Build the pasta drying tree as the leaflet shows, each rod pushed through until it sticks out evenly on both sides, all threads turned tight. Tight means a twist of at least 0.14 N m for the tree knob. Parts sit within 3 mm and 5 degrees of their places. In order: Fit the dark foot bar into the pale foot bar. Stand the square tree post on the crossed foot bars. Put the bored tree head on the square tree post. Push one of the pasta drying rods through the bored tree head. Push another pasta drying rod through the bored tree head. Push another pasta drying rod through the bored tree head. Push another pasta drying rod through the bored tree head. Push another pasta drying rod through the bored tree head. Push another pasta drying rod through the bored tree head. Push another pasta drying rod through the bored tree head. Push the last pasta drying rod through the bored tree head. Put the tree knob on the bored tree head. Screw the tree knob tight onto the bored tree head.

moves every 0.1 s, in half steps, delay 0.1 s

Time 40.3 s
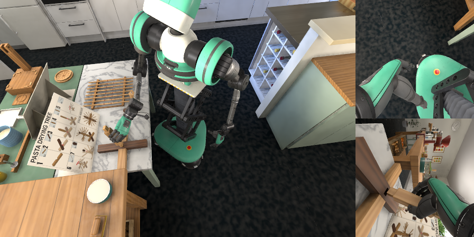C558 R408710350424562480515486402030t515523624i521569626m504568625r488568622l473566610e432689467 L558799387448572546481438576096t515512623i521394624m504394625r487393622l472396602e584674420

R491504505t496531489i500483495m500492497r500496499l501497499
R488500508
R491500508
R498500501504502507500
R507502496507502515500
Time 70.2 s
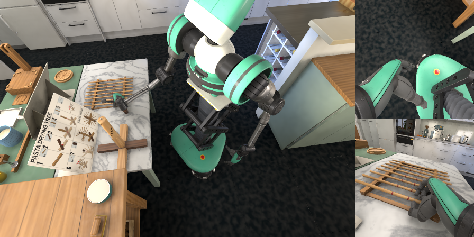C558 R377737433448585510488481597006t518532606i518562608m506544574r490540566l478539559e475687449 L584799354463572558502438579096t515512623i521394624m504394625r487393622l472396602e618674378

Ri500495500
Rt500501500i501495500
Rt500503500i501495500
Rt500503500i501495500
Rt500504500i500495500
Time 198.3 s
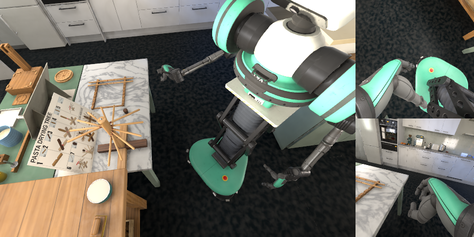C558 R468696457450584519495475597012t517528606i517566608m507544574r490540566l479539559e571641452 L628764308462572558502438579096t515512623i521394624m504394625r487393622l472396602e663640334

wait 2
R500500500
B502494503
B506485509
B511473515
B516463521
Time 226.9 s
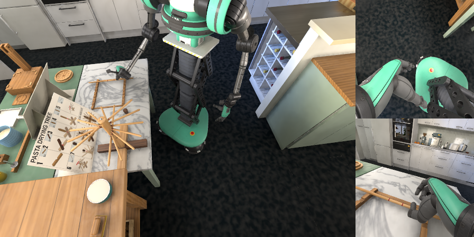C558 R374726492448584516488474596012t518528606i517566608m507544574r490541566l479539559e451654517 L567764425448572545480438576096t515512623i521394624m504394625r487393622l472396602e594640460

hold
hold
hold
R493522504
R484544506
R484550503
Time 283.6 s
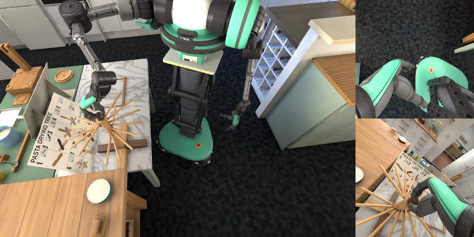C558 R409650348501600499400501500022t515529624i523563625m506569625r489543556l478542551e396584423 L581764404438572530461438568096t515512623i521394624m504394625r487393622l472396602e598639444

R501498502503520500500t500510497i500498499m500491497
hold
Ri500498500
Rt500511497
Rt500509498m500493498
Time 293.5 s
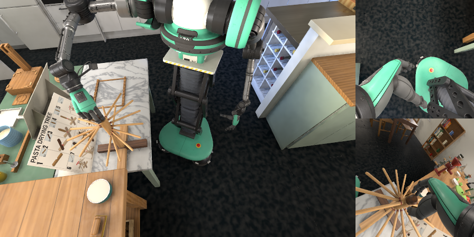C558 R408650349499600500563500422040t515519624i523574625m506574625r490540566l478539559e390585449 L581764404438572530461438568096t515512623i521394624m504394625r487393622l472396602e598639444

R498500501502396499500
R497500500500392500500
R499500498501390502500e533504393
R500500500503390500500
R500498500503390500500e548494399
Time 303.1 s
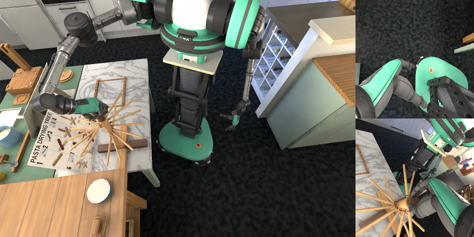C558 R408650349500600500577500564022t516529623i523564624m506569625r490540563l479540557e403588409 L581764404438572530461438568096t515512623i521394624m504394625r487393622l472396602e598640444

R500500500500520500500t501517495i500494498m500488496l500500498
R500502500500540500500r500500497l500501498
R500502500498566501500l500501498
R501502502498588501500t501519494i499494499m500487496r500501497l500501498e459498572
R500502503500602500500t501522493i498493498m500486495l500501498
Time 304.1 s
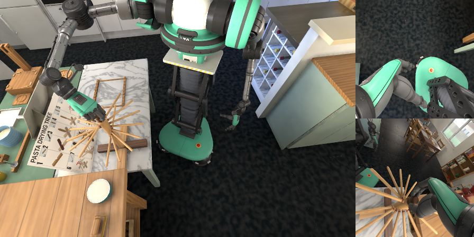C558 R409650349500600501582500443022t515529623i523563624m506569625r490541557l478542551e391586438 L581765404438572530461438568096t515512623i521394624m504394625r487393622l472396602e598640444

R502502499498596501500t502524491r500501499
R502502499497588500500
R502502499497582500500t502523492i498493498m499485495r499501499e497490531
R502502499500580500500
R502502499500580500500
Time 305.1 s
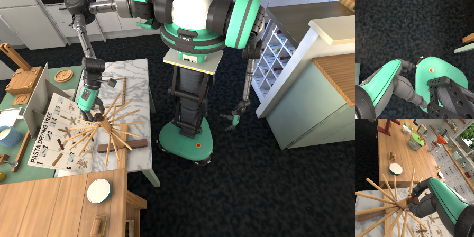C558 R409650348500600499441500419022t514529623i523563624m506569625r490543556l478542551e390586448 L581764404438572530461438568096t515512623i521394624m504394625r487393622l472396602e598640444

R499500498501538502500
hold
Rt506521493i499494498
hold
Rt507520494
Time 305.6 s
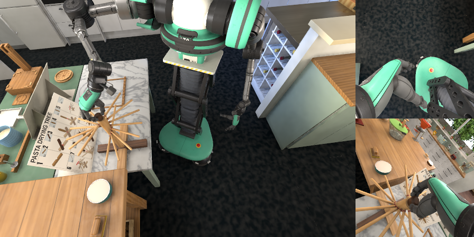C558 R409650348500600499425499434022t512529623i523562624m507569625r490543556l478542551e391587441 L581764404438572530461438568096t515512623i521394624m504394625r487393622l472396602e598640444

R500500500500502500500
R500500500502508499500
R500500500502516499500
R500502500500522500500t507520494i499495499
R498500501500524500500t502517495m499485495
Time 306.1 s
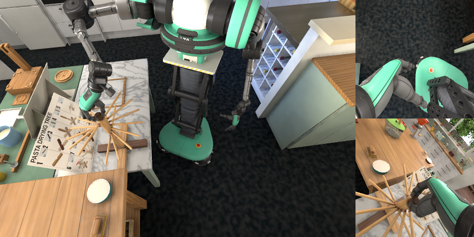C558 R409650348500600500420500440019t517530623i523561623m507568625r490543556l478542551e391587440 L581764404438572530461438568096t515512623i521394624m504394625r487393622l472396602e598640444

R498500501500520500500t500513496i500498500m499487496
R500500500t497500501m500499501
Rt497494503i501501501m500502503l500500499
Rt497486505i501505502m500507504r501498510l501497508
Rt497484505
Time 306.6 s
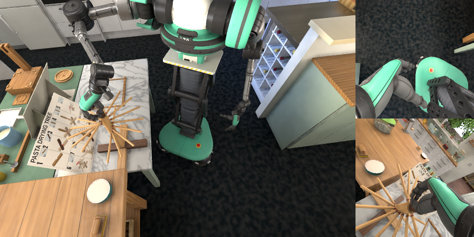C558 R409651348500600500414500449001t517543621i523559624m506558624r490543556l478542551e392588437 L581764404438572530461438568096t515512623i521394624m504394625r487393622l472396602e598640444

Rt497484504
Rt497489502r500500502
Rr500500501
Rt498498500l500500501
Rt500504499
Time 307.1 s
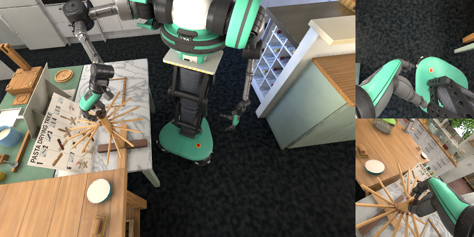C558 R409651348500600500414500449024t514524626i524563625m506563626r491541566l479539559e392588437 L581764404438572530461438568096t515512623i521394624m504394625r487393622l472396602e598640444

Rt501505499i500501500m500501500
Rt501499499i500507500m500506500
Rt501491499i500512500m500513499
Rt501488499i500513500m500514499
Rt500492500i500508500m500509500
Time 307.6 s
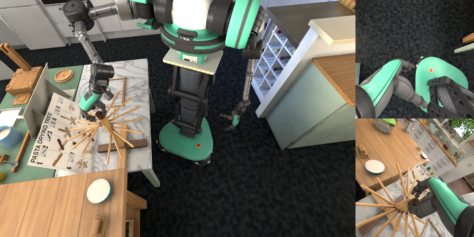C558 R409651348500600500414500449035t515522624i524572625m506572625r491541566l479539560e392588437 L581764404438572530461438568096t515512623i521394624m504394625r487393622l472396602e598640444

Rm500503500
hold
hold
hold
hold
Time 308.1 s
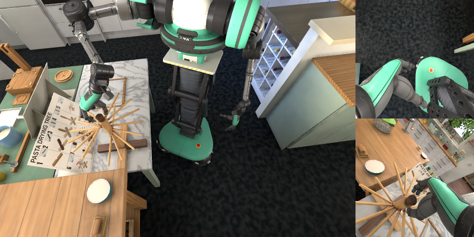C558 R409651348500600500414500449046t515516625i524577625m506578625r491541566l479539560e392588437 L581764404438572530461438568096t515512623i521394624m504394625r487393622l472396602e598640444

R501498502500478500500t500502500i500498500m500498500
R501498502500454500500t500505500m500499500l500500499
R501498504501430502500t500509499i500496500m500497500r500500498l500501498
R500498506501414502500t500501500i500499500m500499500r499500500l500501500
R500498503502406499500t500498500i500501500l500500501
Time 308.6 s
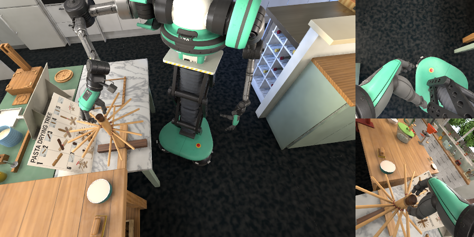C558 R409650349499600501438500422038t515522624i524574625m506576625r491541565l479539559e391588444 L581764404438572530461438568096t515512623i521394624m504394625r487393622l472396602e598640444

R500500500500408497500r500500501
R500498500499422498500i500501500
R499498498497442500500
R499498498499468498500
R500500500499486498500
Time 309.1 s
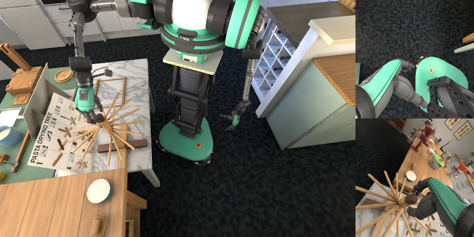C558 R409650349499600500500500400042t515519624i524575625m506575625r490541566l478539560e390587454 L581764404438572530461438568096t515512623i521394624m504394625r487393622l472396602e598640444

hold
hold
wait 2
R500500497t500503500i500497500m500498500
R502500496t500509500i500492500m500492500
R502500496t500512500i500488500m500489500
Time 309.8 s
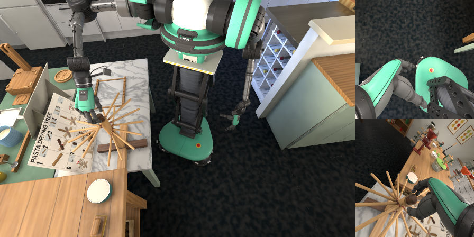C558 R409650349500600500503500400041t515519624i524575625m506575625r490541566l478539560e390587455 L581764404438572530461438568096t515512623i521394624m504394625r487393622l472396602e598640444

R500500497500502500500t500501500i500498500m500498500
Rt501506498i500498499m500498499r500500499l501500499
R500500500500502500500t502517495i499494498m500495497r500500497l501500497
R500500500500504500500t502526492i498488497m500489496
R500500500500508500500t502523492i498488496m500489496r500500497l501500497e499492498
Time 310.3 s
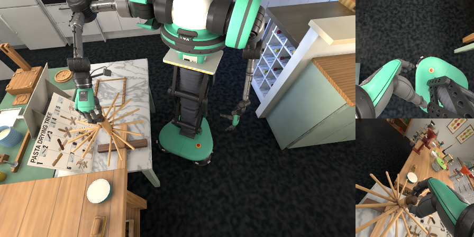C558 R409650348500600500502500400026t515527624i524568625m506569625r490541565l479539559e390587454 L581764404438572530461438568096t515512623i521394624m504394625r487393622l472396602e598640444

R500498500500510500500t502523492i498486496m500487496r500500497l501500497
R500498500500512500500
R500498500500514500500t503523492r500500497l500500498
R500498500500514500500r500500497l500500498
hold
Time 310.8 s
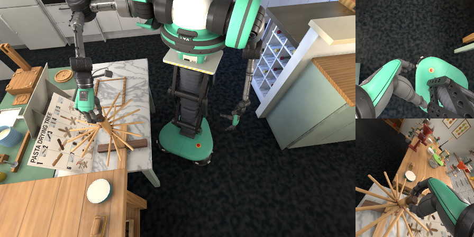C558 R409650348500600500492500400024t514528624i524567625m506568625r491540561l479539555e390586454 L581764404438572530461438568096t515512623i521394624m504394625r487393622l472396602e598640444

Rr499501497l500501498
hold
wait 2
Rt505524491m499487495r500501499l500501499
hold
R501498502
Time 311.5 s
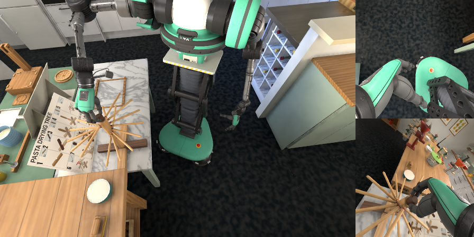C558 R409650348500600500489500401024t514528624i524567625m506568625r490541557l479540552e390586453 L581764404438572530461438568096t515512623i521394624m504394625r487393622l472396602e598640444

hold
Rt505524492r500501499l500501500
hold
R500498500500502500500
R500498500500510500500
R500498500500520500500
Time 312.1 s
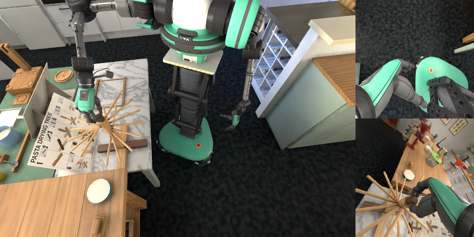C558 R409650348500600500488500401024t514528624i524567625m506568625r490543556l478542551e390586454 L581764404438572530461438568096t515512623i521394624m504394625r487393622l472396602e598640444

R500498500500526500500
R500498500500524500500
R500498500500514500500t508524492
hold
hold
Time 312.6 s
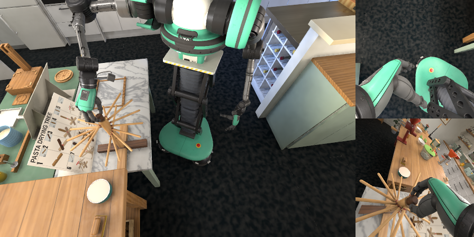C558 R409650348500600500472500404024t512528624i524566625m506568625r490543556l478542551e390587452 L581764404438572530461438568096t515512623i521394624m504394625r487393622l472396602e598640444

R500498500501512502500t510523492
R500498500500522500500
R500498500500526500500
R500498500500524500500
hold
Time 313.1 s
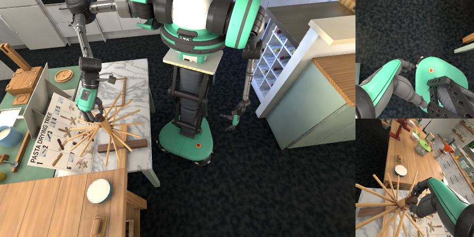C558 R409650348500600500460500408024t513528624i524566625m506568625r490543556l478542551e390587451 L581764404438572530461438568096t515512623i521394624m504394625r487393622l472396602e598640444

R500498500500506500500
hold
hold
R500498500500510500500
R500498500500518500500t510524492i498489497
R500498500500522500500
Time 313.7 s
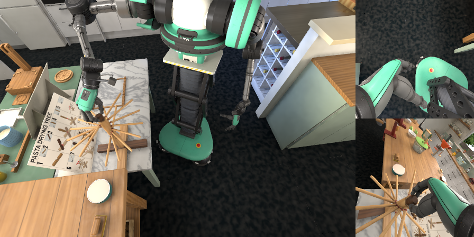C558 R409650348500600500454500411024t513528624i524566625m506568625r490543556l478542551e390587449 L581764404438572530461438568096t515512623i521394624m504394625r487393622l472396602e598640444

R500498500498520501500
Rt511523492
hold
hold
R500496500500496500500
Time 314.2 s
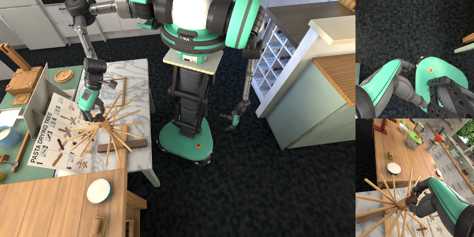C558 R409650348500600499444499417024t514528624i524566625m506568625r490543556l478542551e390587447 L581764404438572530461438568096t515512623i521394624m504394625r487393622l472396602e598640444

R500496500500490500500
R500496500500488500500
R500496500500488500500
hold
Rt507523493m500490496
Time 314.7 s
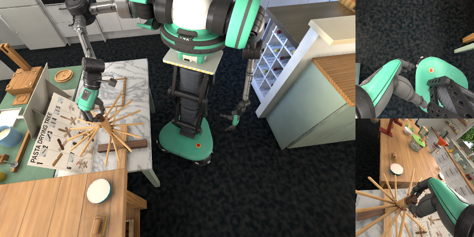C558 R409650348500600500452500412024t517528624i524566625m506567625r490543556l478542551e390587449 L581764404438572530461438568096t515512623i521394624m504394625r487393622l472396602e598640444

hold
Rt506522493
Rt504517495i498491497m499492497
Rt502506498i499497499m500497499
Rt500499500i500501500m500501500
Ri500501500
Rt500499500i500502500m500502500
Rt500498500i500502500m500502500
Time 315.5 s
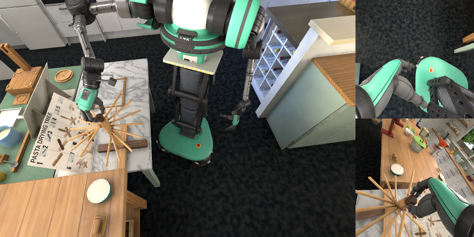C558 R409650348500600499452500412028t517526624i525568625m506569625r490543556l478542551e390587449 L581764404438572530461438568096t515512623i521394624m504394625r487393622l472396602e598640444

Rt500494500i500505500m500506500r500499502l500499501
Rt499490500i500508500m500509500r500497503l500500503
Rt499492500m500506500r500498506l500499504
Rt499496500i499504500r500499504l501497504
Rr500500503l501498505
Rr500501504
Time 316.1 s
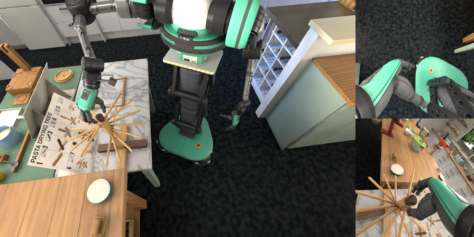C558 R409650348500600499452500412045t516516624i524577625m506577625r490540561l478540555e390587449 L581764404438572530461438568096t515512623i521394624m504394625r487393622l472396602e598640444

Rr500500504
Rl500500502
Rr500500502
hold
hold
R500478500t499494500i500506500m500506500
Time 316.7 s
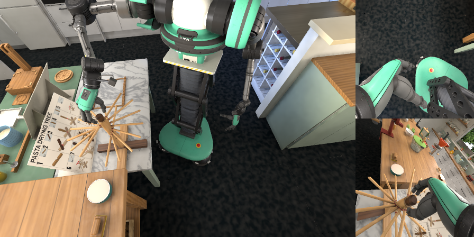C558 R409650348500600500452500412046t516516624i524577625m506577625r490540566l478539560e390587449 L581764404438572530461438568096t515512623i521394624m504394625r487393622l472396602e598640444

R498458501t499489500i500511500m500511500
R490446501t500484500i500516500m500516500
R480448498498498501500t500483500i500514500m500517500
R458452494495496504500i500511500
R438460492493494504500i500507500
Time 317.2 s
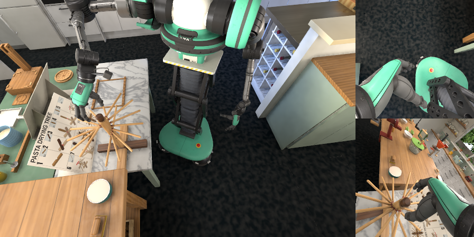C558 R407640348500600499453499412077t515501625i524593626m506593625r490540566l478539560e390585451 L581764404438572530461438568096t515512623i521394624m504394625r487393622l472396602e598640444

R418468490488492505500i500503500
R406474488487492506500
R407478489487492506500
R418480490488492505500
R438486492491494505500e499494511
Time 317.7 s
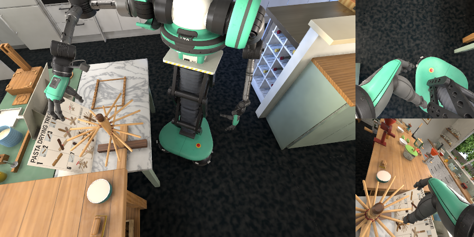C558 R387632345495599489459488410089t515494625i524599626m506599625r490540566l478539560e391584458 L581764404438572530461438568096t515512623i521394624m504394625r487393622l472396602e598640444

R459490495493496504500e498494507
R482494497e498496504
R493500498
hold
hold
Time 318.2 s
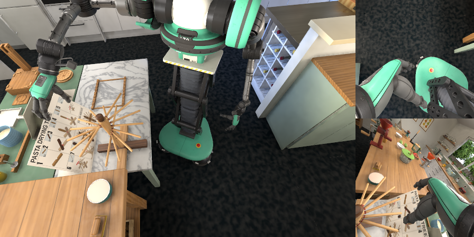C558 R377630344493599484462483409089t515494625i524599626m506599625r490540566l478539560e391584459 L581765404438572530461438568096t515512623i521394624m504394625r487393622l472396602e598640444

hold
hold
hold
hold
hold
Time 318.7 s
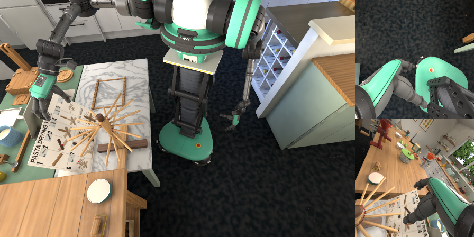C558 R377630344493598484462483409089t515494625i524599626m506599625r490540566l478539560e391584459 L581764404438572530461438568096t515512623i521394624m504394625r487393622l472396602e598639444

hold
hold
hold
hold
hold
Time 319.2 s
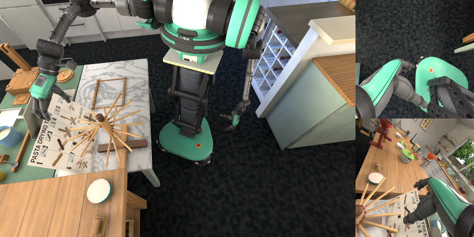C558 R377630344493599484462483409089t515494625i524599626m506599625r490540566l478539560e391584459 L581764404438572530461438568096t515512623i521394624m504394625r487393622l472396602e598639444

done
